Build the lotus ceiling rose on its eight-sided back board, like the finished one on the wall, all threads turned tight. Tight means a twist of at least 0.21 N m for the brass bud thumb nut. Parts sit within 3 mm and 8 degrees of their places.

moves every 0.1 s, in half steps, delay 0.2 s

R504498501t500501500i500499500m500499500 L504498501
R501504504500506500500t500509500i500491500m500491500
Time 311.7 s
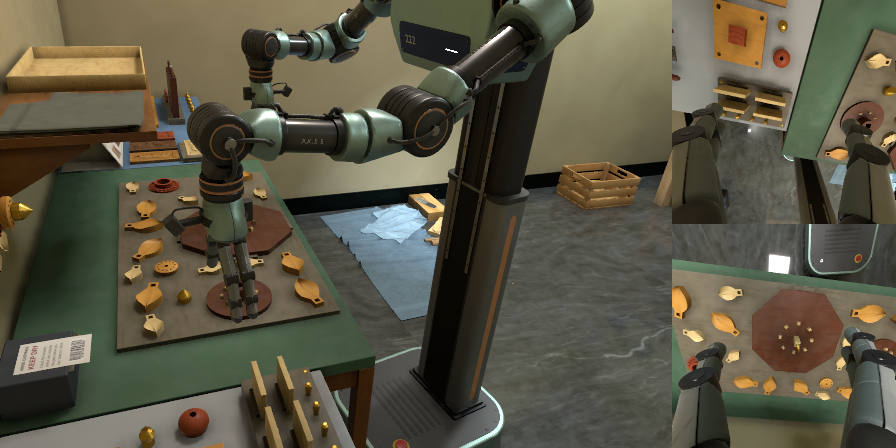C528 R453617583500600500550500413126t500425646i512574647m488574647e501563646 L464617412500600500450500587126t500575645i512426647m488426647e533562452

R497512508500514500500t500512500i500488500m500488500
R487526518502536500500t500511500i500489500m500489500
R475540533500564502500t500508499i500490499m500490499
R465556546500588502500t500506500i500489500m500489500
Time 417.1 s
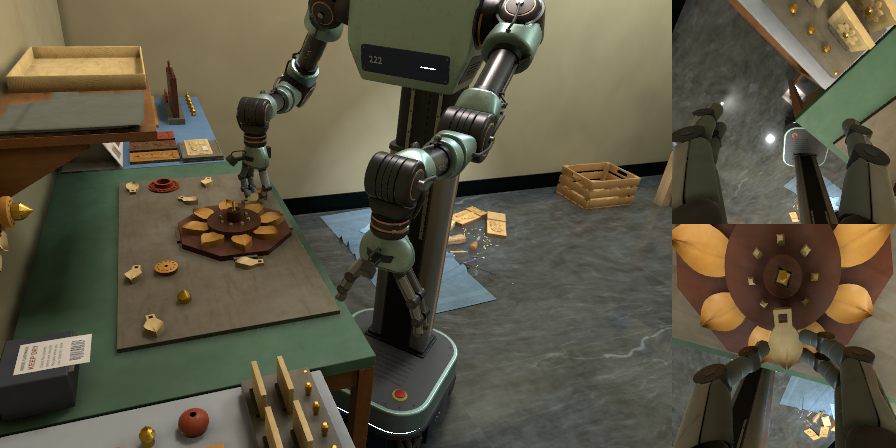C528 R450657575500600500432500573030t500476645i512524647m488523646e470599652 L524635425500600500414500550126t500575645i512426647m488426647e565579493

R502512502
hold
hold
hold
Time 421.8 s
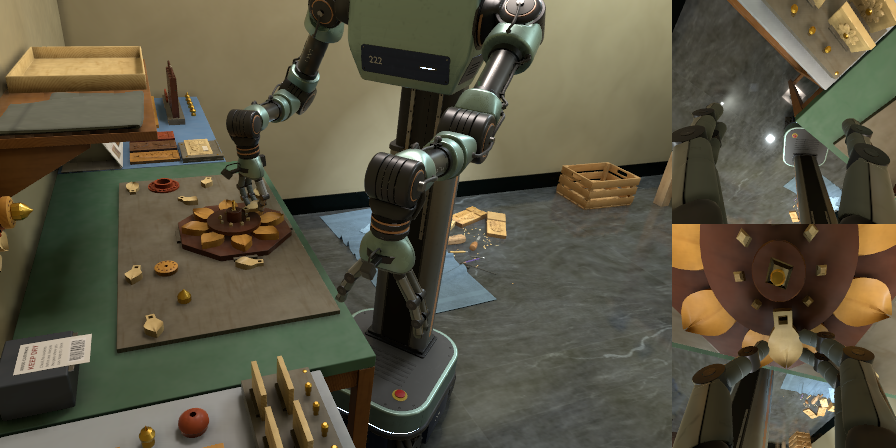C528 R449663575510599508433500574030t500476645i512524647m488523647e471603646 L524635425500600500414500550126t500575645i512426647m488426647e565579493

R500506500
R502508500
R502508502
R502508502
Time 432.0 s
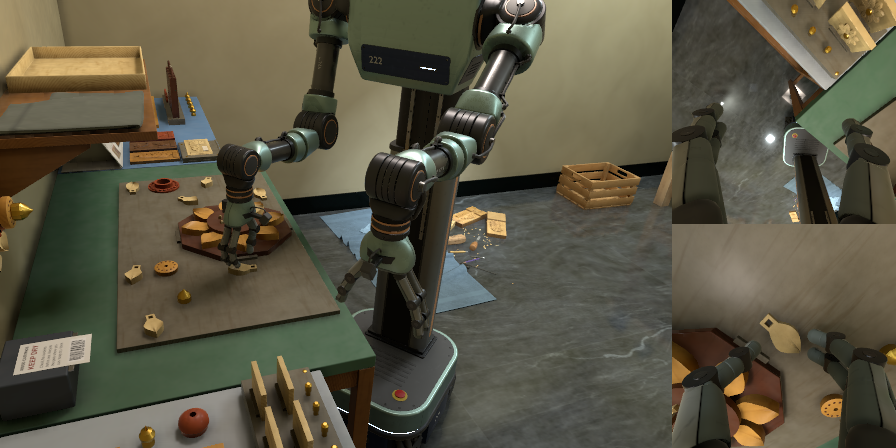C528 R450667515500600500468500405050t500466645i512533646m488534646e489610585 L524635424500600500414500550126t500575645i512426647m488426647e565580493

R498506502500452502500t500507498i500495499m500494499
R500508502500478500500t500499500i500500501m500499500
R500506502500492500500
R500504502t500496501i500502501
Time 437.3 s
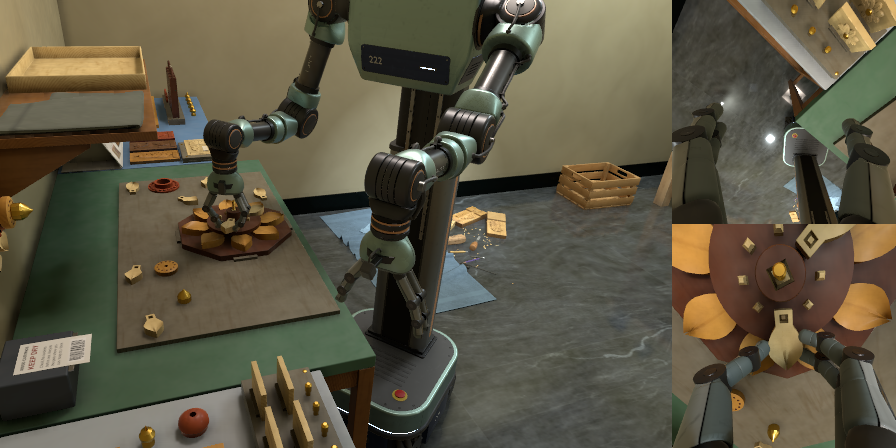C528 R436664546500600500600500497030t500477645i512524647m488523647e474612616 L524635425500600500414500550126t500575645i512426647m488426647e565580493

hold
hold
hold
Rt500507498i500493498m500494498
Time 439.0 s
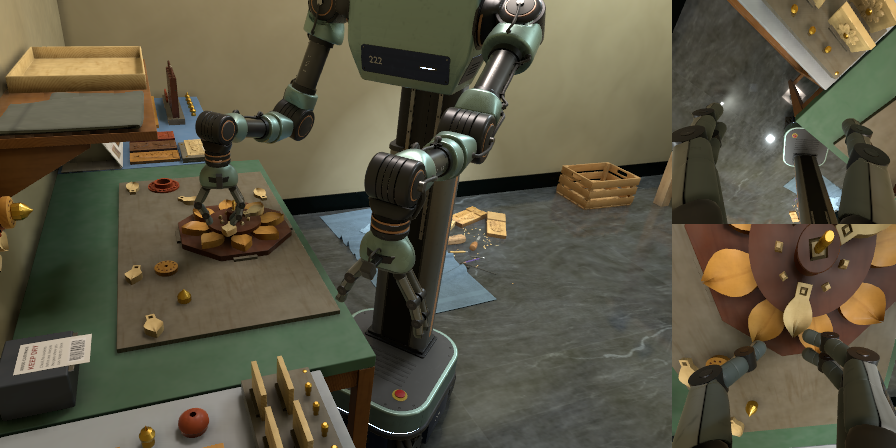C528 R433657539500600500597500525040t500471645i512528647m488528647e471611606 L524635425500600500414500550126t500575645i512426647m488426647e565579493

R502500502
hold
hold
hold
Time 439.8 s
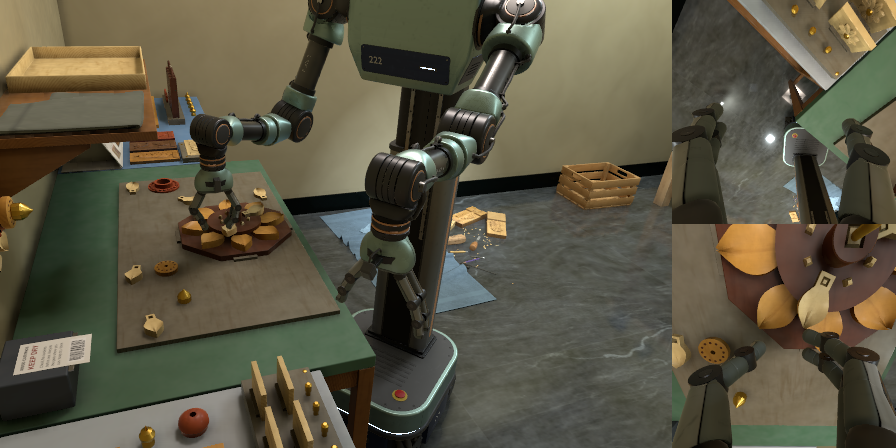C528 R432657534500600500591500542040t500471645i512528647m488528647e471611603 L525635424500600500414500550126t500575645i512426647m488426647e565580493

B544495542
B549495546
B547495545
B540496539
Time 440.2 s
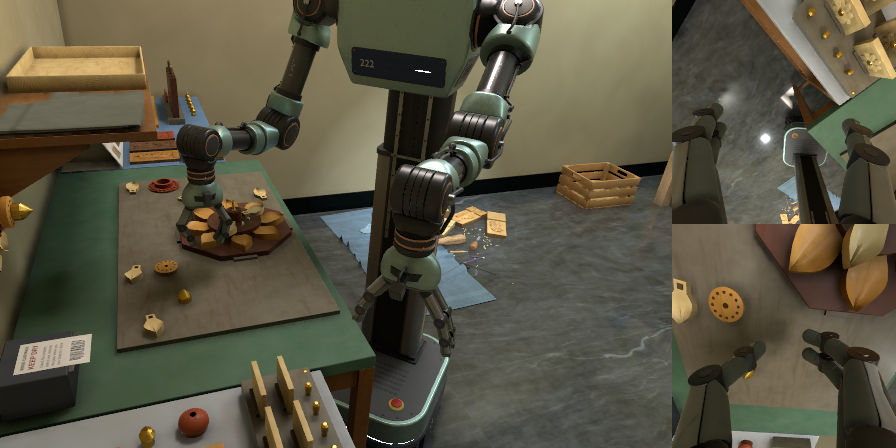C528 R430657513500600499587500550040t500471645i512528647m488528647e463610584 L532634412500600500409500542126t500575645i512426647m488426647e566579484

B527497528
B512499513
hold
hold
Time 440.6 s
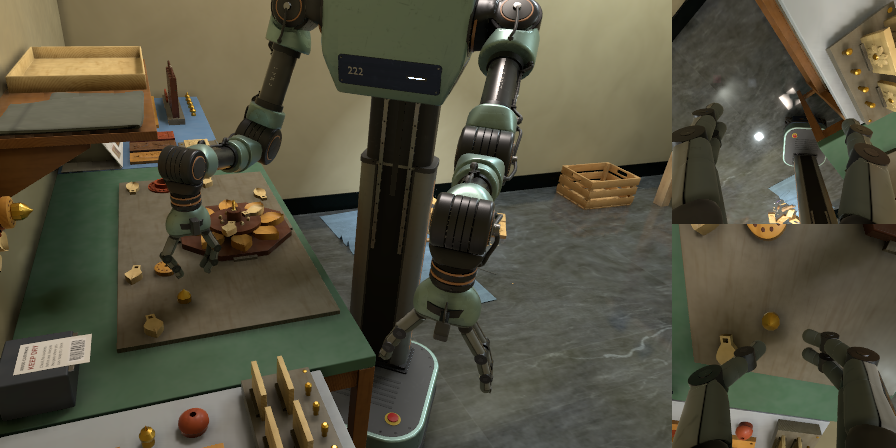C528 R430658483501600501580499560040t500471645i512528647m488528647e455611560 L544636394500600501405500531126t500575645i512426647m488426647e569580472

hold
hold
hold
hold
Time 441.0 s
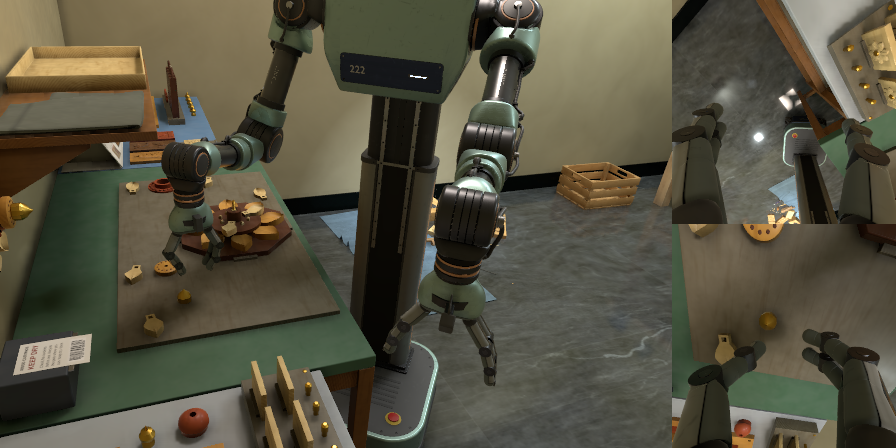C528 R431657485500600500580500560040t500471645i512528647m488528647e455611559 L545634397500600500405500531126t500575645i512426647m488426647e569580472

hold
hold
hold
R497502495t500497500i500502500m500502500
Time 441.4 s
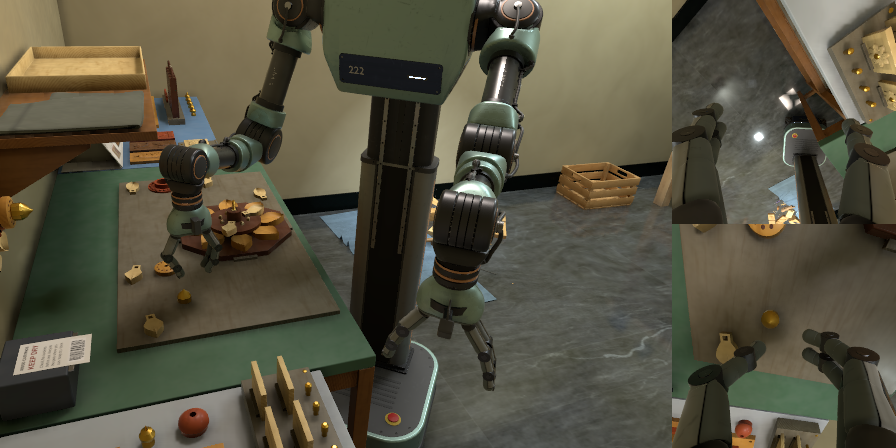C528 R430657483501600500580500560040t500471645i512528647m488528647e455611559 L544635395500600500405500531126t500575645i512426647m488426647e569580471

R490508482500502500500i500503500m500503500
R478516458500506500500
R464520436500510500500
R458520423500512502500
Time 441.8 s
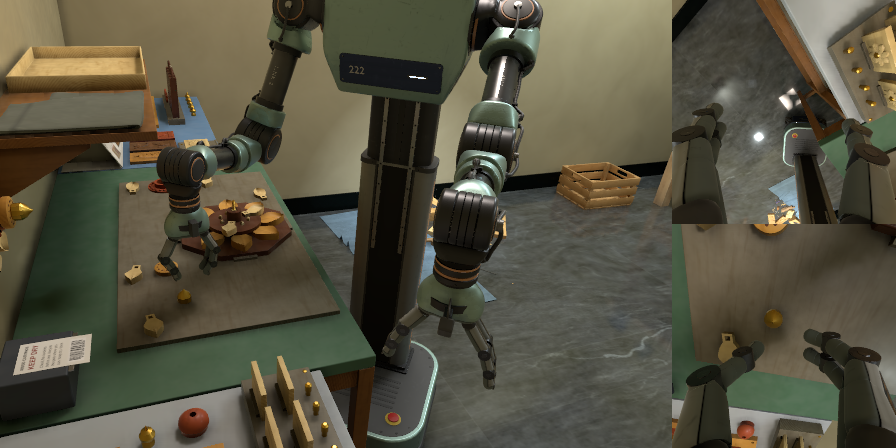C528 R429659481501600500581499559044t500469645i512530647m488530647e454610557 L544635396500600500405500531126t500575645i512426647m488426647e569580471

R455522419500512502500
R456522423498510500500
R464520438498508502500
R479518465500506502500
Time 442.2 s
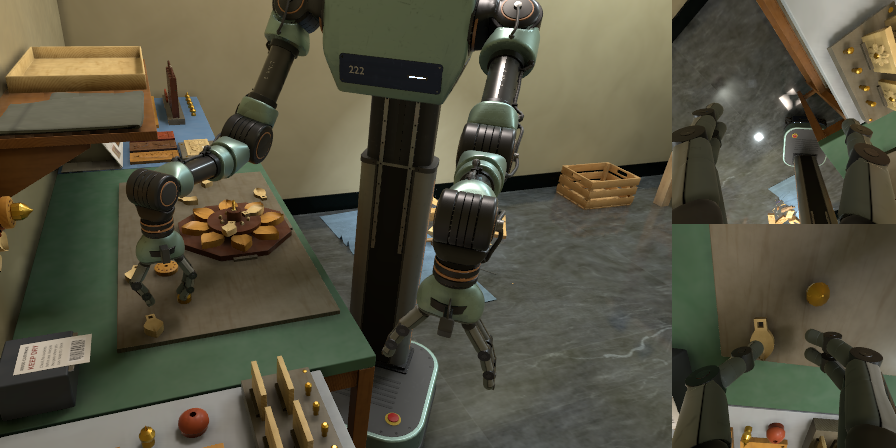C528 R421664466500600501585499552046t500468645i512531647m488531647e451603539 L544635395500600500405500531126t500575645i512426647m488426647e569580471

R493514489
R500510500
R502508502
hold
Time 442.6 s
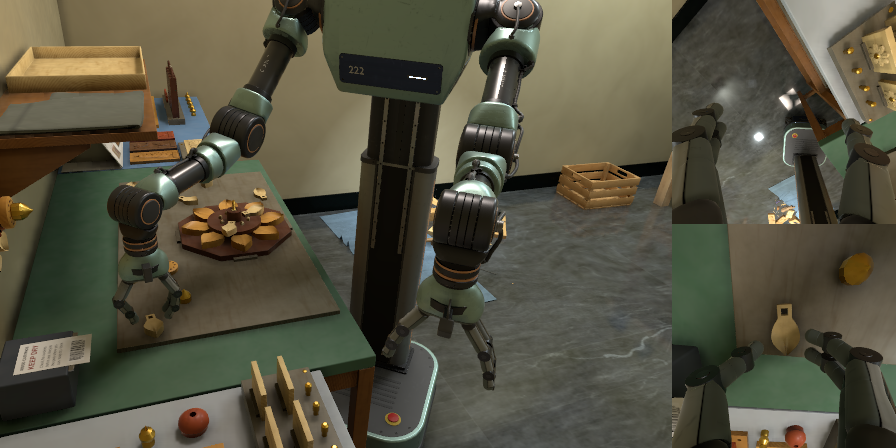C528 R415669456500600501587499549046t500468645i512531647m488531647e448595528 L544635395500600500405500531126t500575645i512426647m488426647e569580471

hold
hold
R502504502
R503510505498500500500
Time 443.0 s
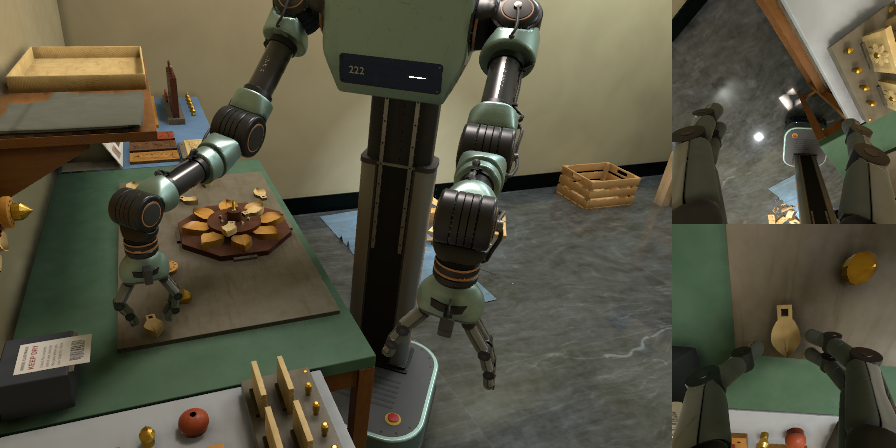C528 R415670456500600500587500549046t500468645i512531647m488531647e449595527 L544635395500600500405500531126t500575645i512426647m488426647e569580471

R504516503
R502520502
R502518502
R502512502
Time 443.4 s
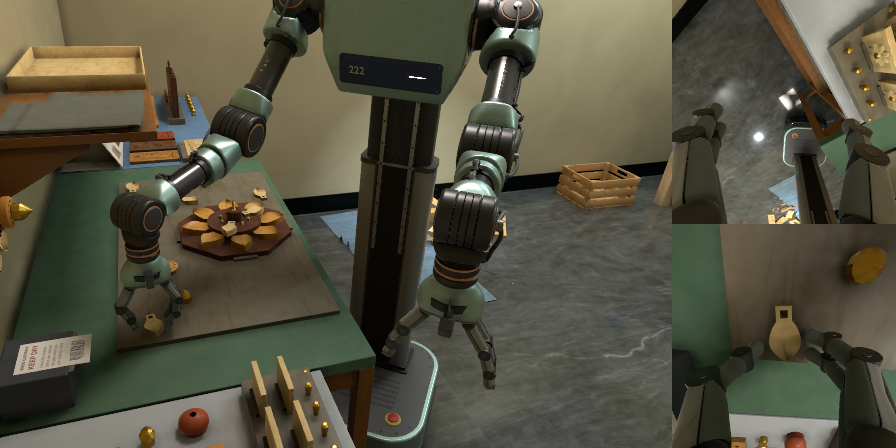C528 R416673457500600500587500549046t500468645i512531647m488531647e449595527 L544635396500600500405500531126t500575645i512426647m488426647e569580471

R502504502
hold
hold
Rt500508500i500492500m500491500
Rt500512500i500488500m500488500
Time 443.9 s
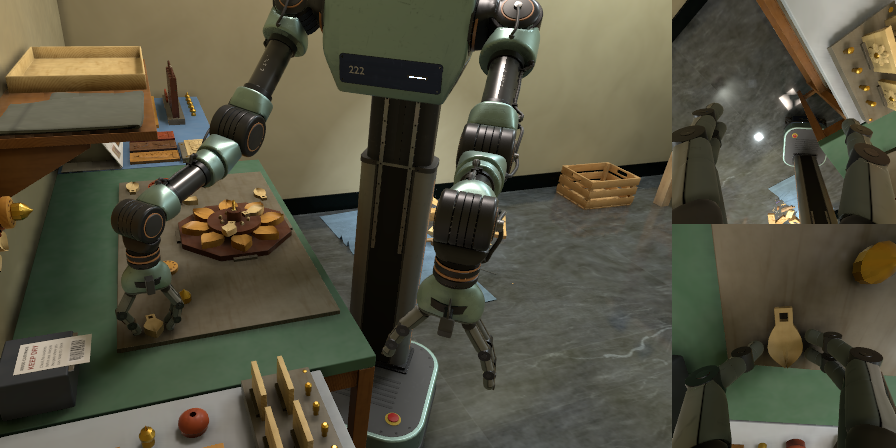C528 R416675457500600500587500549046t500468645i512531647m488531647e449594526 L544635395500600500405500531126t500575645i512426647m488426647e569580471

Rt500512500i500488500m500488500
Rt500502499i500498499m500498499
R500496502t500506497i500494498m500497498
R500492502t500512495i500490496m500493497
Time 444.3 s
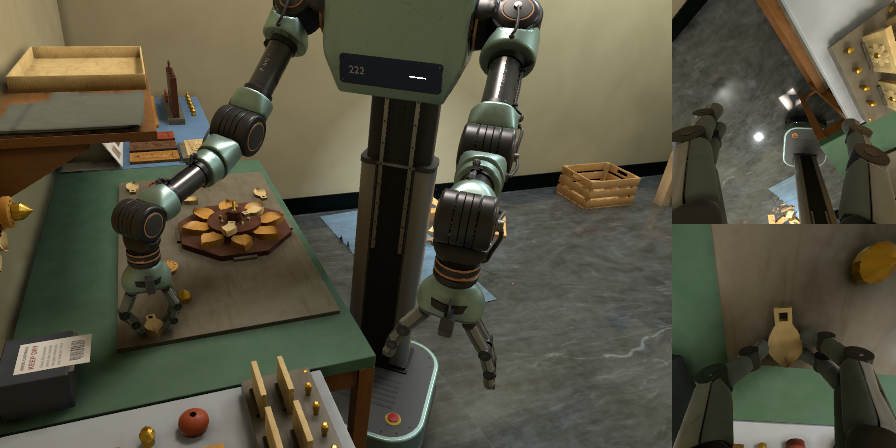C528 R416675457500600500587500549031t500476646i512525647m488523647e449594526 L544635396500600500405500531126t500575645i512426647m488426647e569580471

R501480504t500514495i500488496m500491497
R504468513t500515495i500487496m500490497
R513462534500498502500
R522462558500496500500
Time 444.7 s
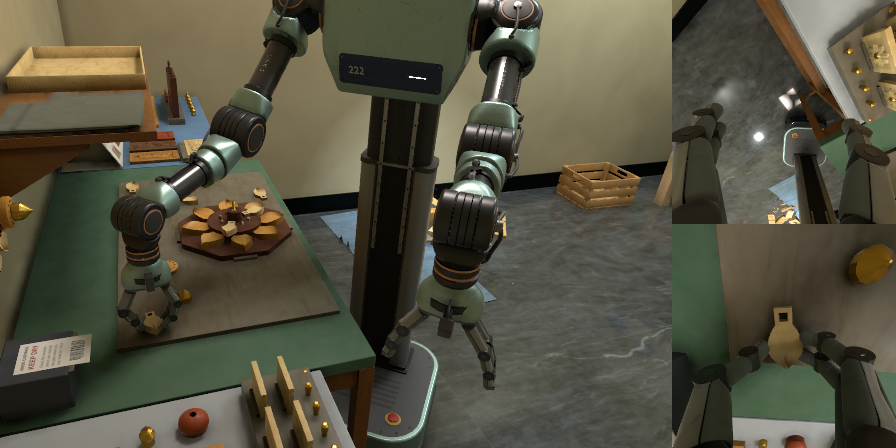C528 R416674457500600500587500549030t500476645i512525646m488522646e449595527 L544635395500600500405500531126t500575645i512426647m488426647e569580471

R529468579500494500500
R533476594500494500500
R538484604500492500500
R541490613502492498500
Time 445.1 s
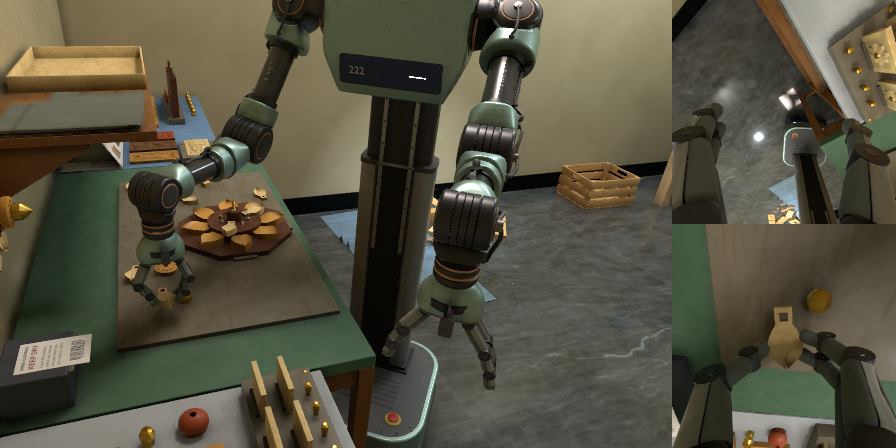C528 R420666468499600499586501551030t500477645i512524646m488522646e451604542 L544635395500600500405500531126t500575645i512426647m488426647e569580471

R542494615502492498500
R542494617500490500500
R542492617500490500500
R542488619502492498500
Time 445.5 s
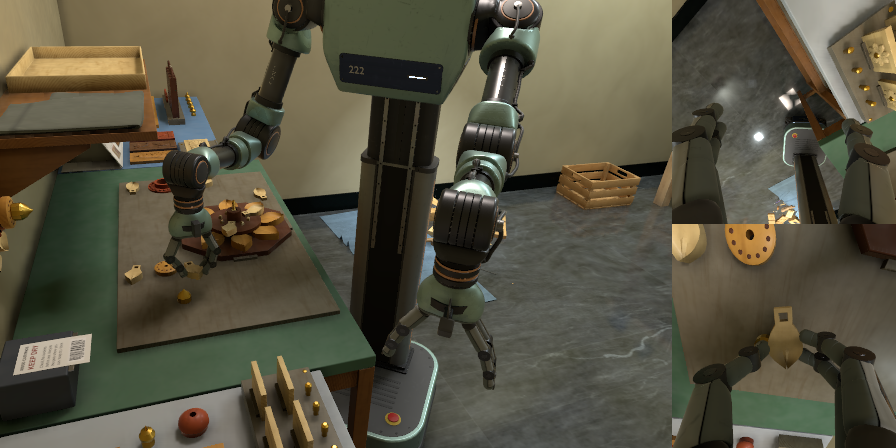C528 R428664492500600500583501556030t500477645i512524646m488522646e453611568 L544635396500600500405500531126t500575645i512426647m488426647e569580471

R542484615502492498500
R542482617500492500500
R542484617500492500500
R542488617502490498500
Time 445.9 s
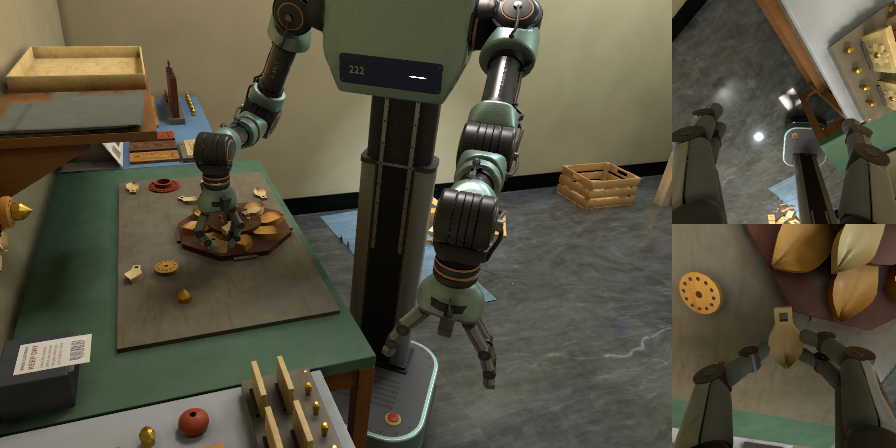C528 R438661520499600499578501562030t500477645i512524646m488522646e450606596 L544635396500600500405500531126t500575645i512426647m488426647e569579471

R539492609502492498500
R534498592500494500500
R525504566500494500500
R515510536
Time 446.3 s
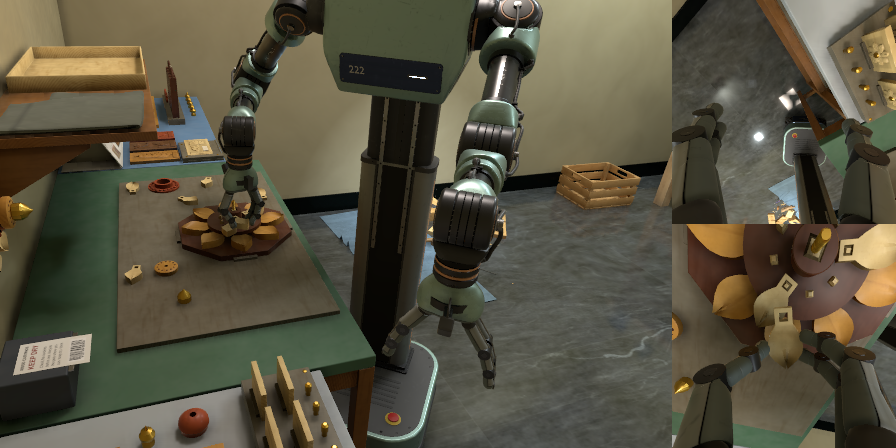C528 R446659544499600500574501567030t500477645i512524646m488522646e441588620 L544635396500600500405500531126t500575645i512426647m488426647e569579471

R506514513
R501514504
R500510502
R502504502
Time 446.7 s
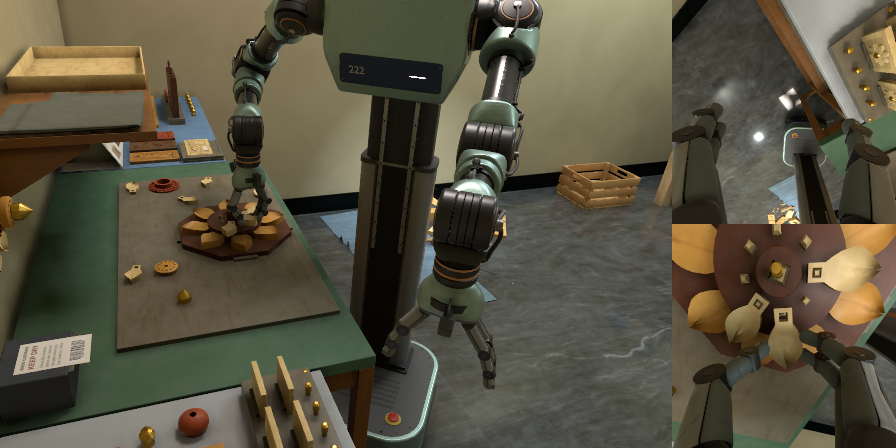C528 R449661551499600500573501568030t500477645i512524646m488522646e441580627 L544635396500600500405500531126t500575645i512426647m488426647e569579471

hold
hold
hold
R500498500
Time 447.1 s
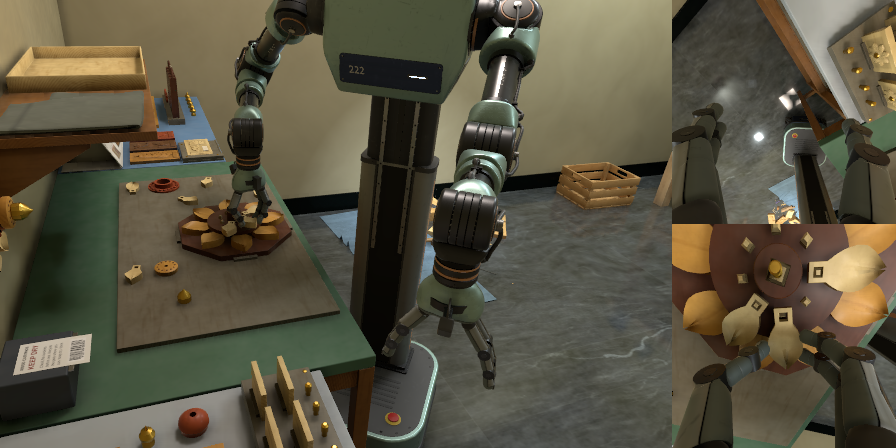C528 R449662551500600500573500568030t500477645i512524646m488522646e443582627 L544635396500600500405500531126t500575645i512426647m488426647e569579471

R498500500500500498500
R500504500
R502506500
R502508500
R502506502
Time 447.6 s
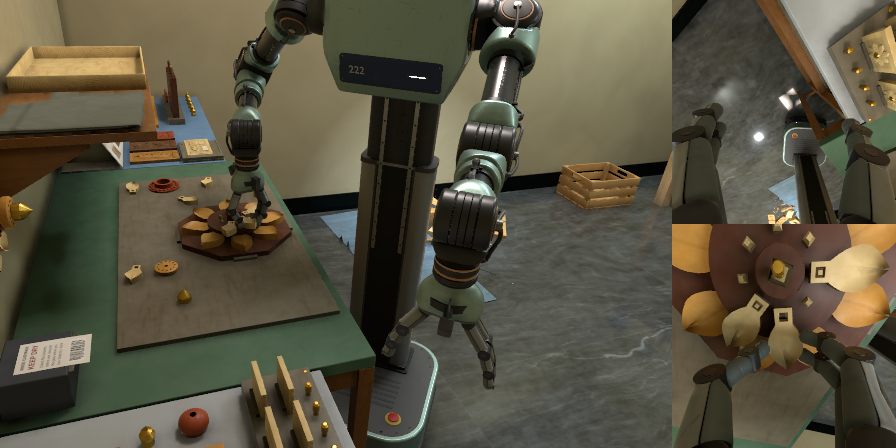C528 R449663551501600500573500568030t500477645i512524646m488522646e442582627 L544635396500600500405500531126t500575645i512426647m488426647e569579471

R502506502
R500508502
R500508500
hold
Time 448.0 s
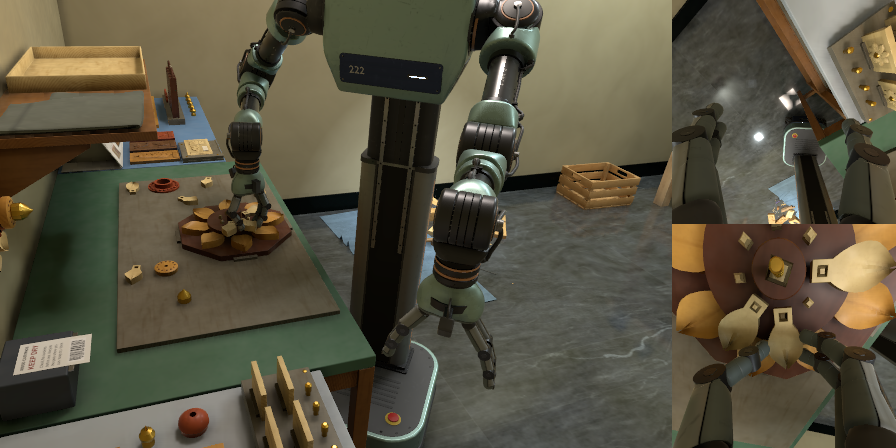C528 R449665551500600500573500568030t500477645i512524646m488522646e445583627 L544635396500600500405500531126t500575645i512426647m488426647e569579471

Ri500486496m500492498
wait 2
R502500502t500507498i500493498m500496499
R504500503500502502500t500499500i500499500m500499500
Rt500499500i500502500m500501500
